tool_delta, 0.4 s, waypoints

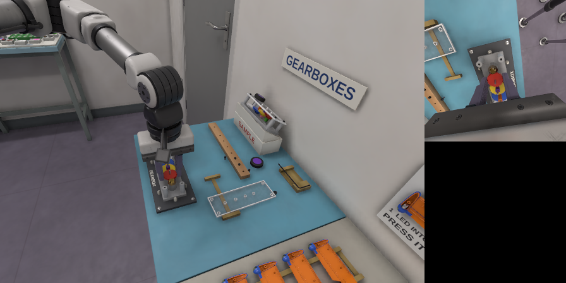R -83 396 362, 0 100 0, -94 0 -35, 32. Base. Camera 444, 3 63 78, 100 -5 0

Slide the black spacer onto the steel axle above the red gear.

R500500492500500500507
